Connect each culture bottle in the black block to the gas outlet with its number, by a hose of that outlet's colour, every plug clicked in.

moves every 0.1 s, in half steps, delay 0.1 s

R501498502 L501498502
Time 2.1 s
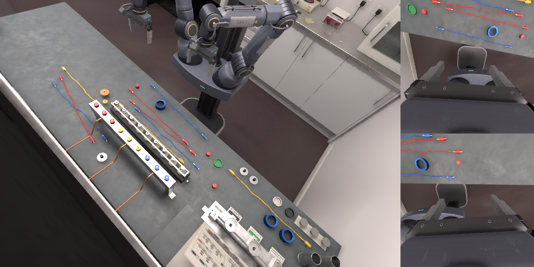C556 R454668493500600500420500561110e492594560 L528654434500600500420500560110e603593457

B500497500
B501489498
B503478496
L497500505 B505468495
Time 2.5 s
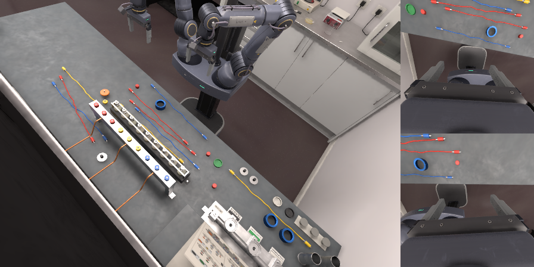C556 R451668496500600500421500561110e489594562 L524654436500600500421500561110e598593459

B506458493
B506450492
B507443491
B508437490
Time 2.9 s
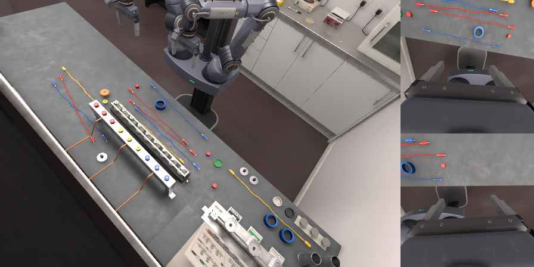C556 R435668507500600500422500562110e477594571 L507654445500600500422500562110e585593466

B508435489
R501500502 B508433489
B508433489
B508435489
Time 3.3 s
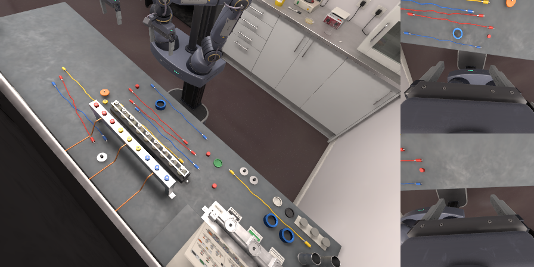C556 R409668525500600500424500565110e454594587 L480654462500600500424500565110e559593479

B508440489
B507444490
B506451492
B505460494
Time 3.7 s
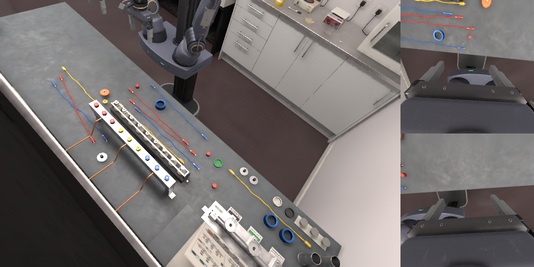C556 R385669545500600500426500567110e430594607 L453654479500600500426500567110e530593495

B504470495
B503480497
hold
hold
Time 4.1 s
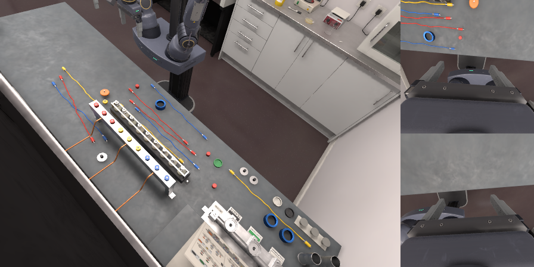C556 R377668551500600500427500568110e422594613 L445654484500600500427500568110e522593500

hold
hold
hold
hold
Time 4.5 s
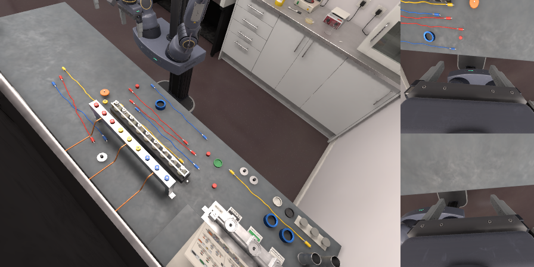C556 R378668550500600500427500568110e423594613 L446654484500600500427500568110e522593500

hold
hold
R499504496503496500460 L505502496500504497500
R494510487506490500460 L508508491500510494500
R487518474511482501460 L511518482499520490500
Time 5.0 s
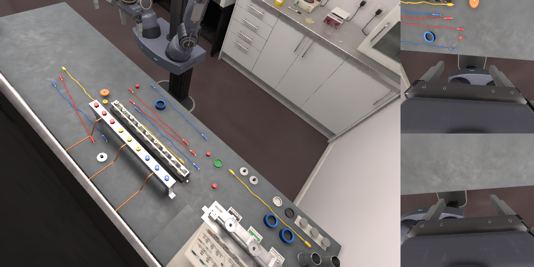C556 R377669550500600501425499567110e422594612 L446655483502600500428501569110e522593500

R481526463514474501500 L517524474500530484500
R476532452517468501460 L521530466498536480500
R472536444523462501460 L522534462499542477500
R471538443524460503461 L524534460499544477500
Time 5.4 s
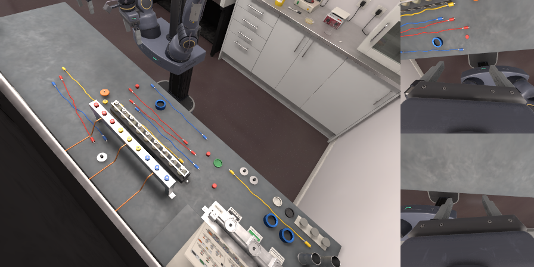C556 R373675541499599513414492550064e410596603 L449661477513599498446509584110e518593498

R468538443523460501500 L522534459499544477500
R470538444523460501500 L525534459497544476500
R468538443523460501500 L524534458497544476500
R468536443521462503500 L522534459499542477500
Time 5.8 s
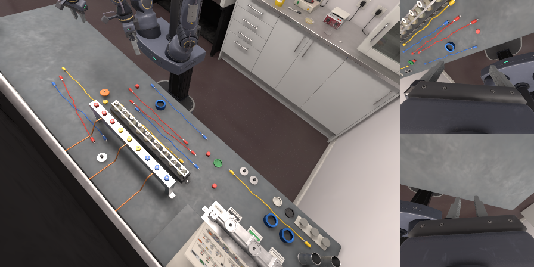C556 R365685527491595530402485516032e393605580 L454669467530595489483517597110e510595494

R468536443523462501500 L522534459499544477500
R468536443523462501500 L520534459499544477500
R468538443521462503500 L520532459499542477500
R467538441523460501500 L521532457497542476500
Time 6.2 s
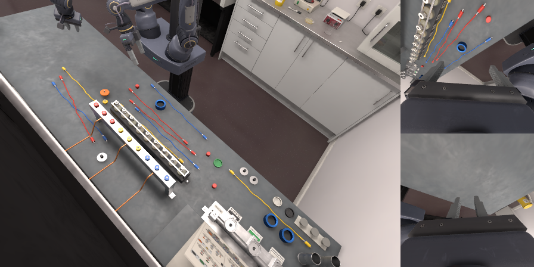C556 R358692516481589541402484490032e389612566 L458676459540589479513518598110e506596492

R467536441523460501500 L520534456497544476500
R467536441523460501500 L518534457499544477500
R466536440521460503500 L518532457499544477500
R467536441521460503500 L517530459499542477500
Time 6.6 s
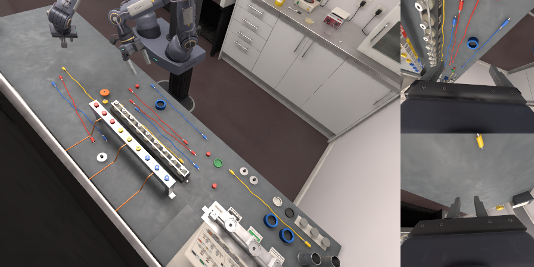C556 R351700503468582548409488459032e387624549 L462683449545581464546513588110e502597489

R467536441523460501500 L517532459499542477500
R468538443520464501500 L515530460498540480500
R472540450517468501500 L513526467498536483500
R478548463513474502500 L510520475498528486500
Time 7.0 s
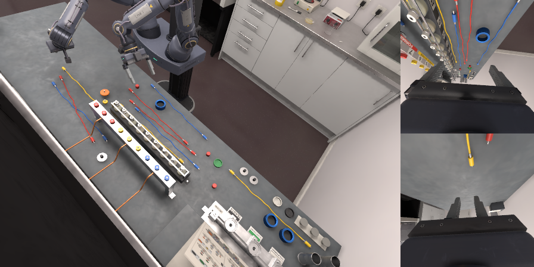C556 R344708490454574550424496435032e390638535 L465690440545574449572504570110e499599487

R485556474508482501500 L507512483499518490500
R492560488e497550481 L503504492499510496500
R497560497e492546488
R500550503498498501500
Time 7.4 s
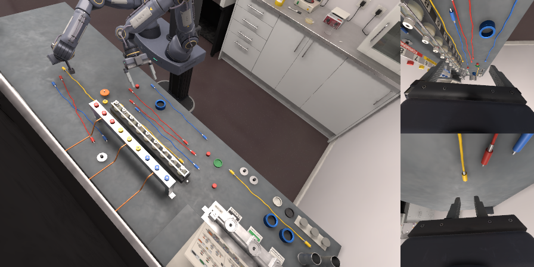C556 R341720485449571549431500427032e391649528 L466693437543571443580500560110e499600486

R501536502
R501518502
R501508502 L501500502
hold
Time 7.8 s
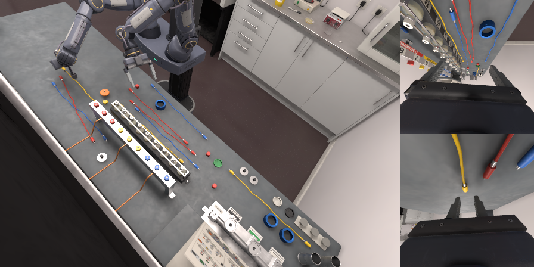C556 R341727485448571548432500427032e390654527 L466693437542571443580500560110e499600486

hold
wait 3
R501496504 L501498504
hold
R503498503
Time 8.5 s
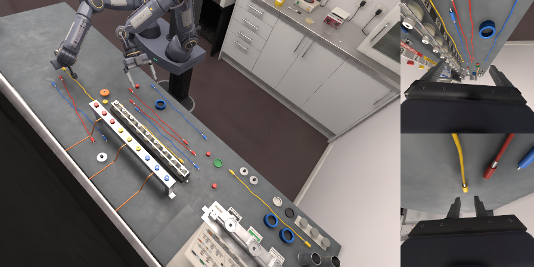C556 R341727485448571548432500427032e390654527 L466693437542571444580500560110e499600486

hold
L501498502
hold
R503504503
R503510503
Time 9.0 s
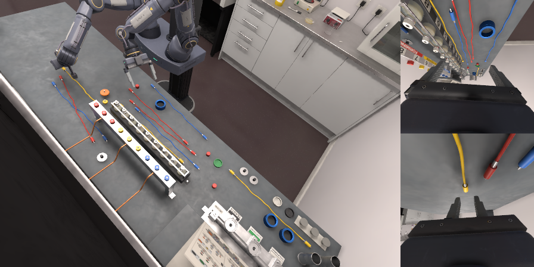C556 R341727485448571548432500427032e390654527 L466693437542571444580500560110e499600486

R503520503
R503524503
R503526503
R503524503
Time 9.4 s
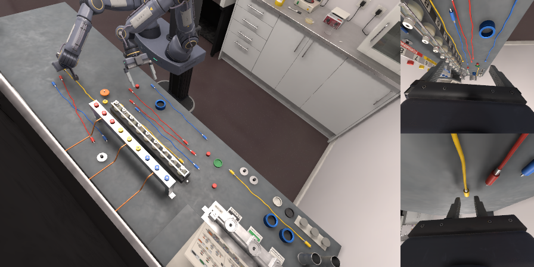C556 R342732486448571548432500427032e390656526 L466693437542571444580500560110e499600486

R501516502
R500508503
hold
hold
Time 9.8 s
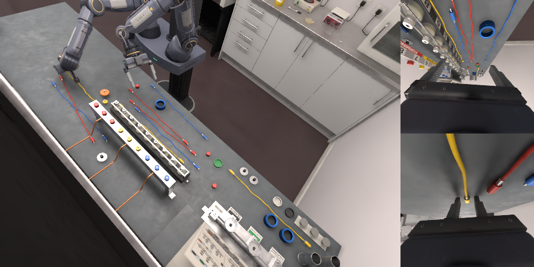C556 R342735486448571548432500427032e390658526 L466693437542571444580500560110e499600486

hold
R501498502500500500468
hold
hold
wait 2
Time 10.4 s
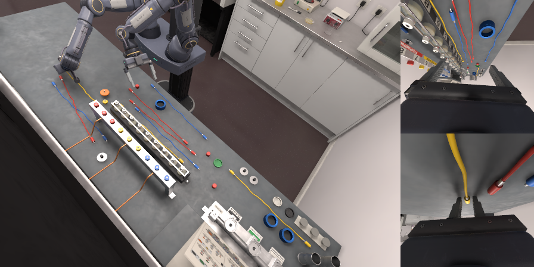C556 R342735486448571548432500427018e390658526 L466693437542571444580500560110e499600486

hold
hold
hold
R500494503
R497490505
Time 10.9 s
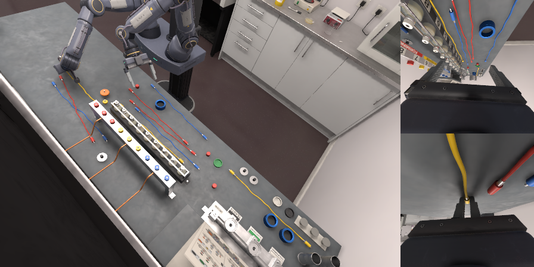C556 R342735486448571548432500427011e390658526 L466693437542571444580500560110e499600486

R492484509
R485480516
R474478525
R464480535
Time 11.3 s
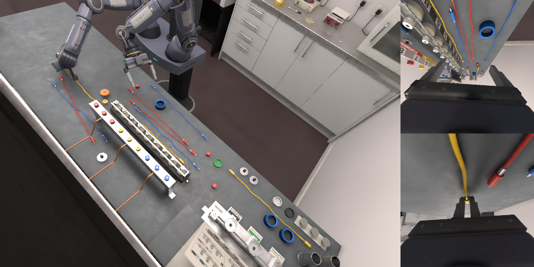C556 R339732488448571548432500427011e389656527 L466693437542571444580500560110e499600486

R452484545
R447490549
R444494552e467494535
R441494554
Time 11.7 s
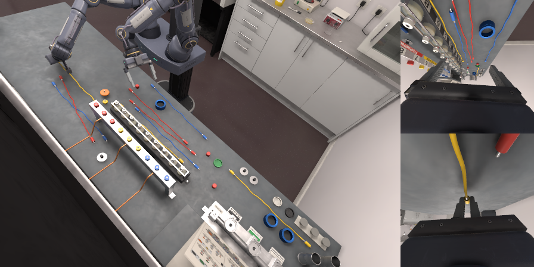C556 R329729497448571548432500427011e384651533 L466693437542571444580500560110e499600486

R441494554
R440494553
R443494553
R444494552
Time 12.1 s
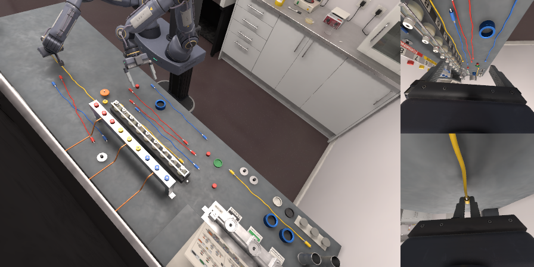C556 R314728510448571548432500427011e376649543 L466693437542571444580500560110e499600486

R450494546
R459496539
R473496527
R483496517
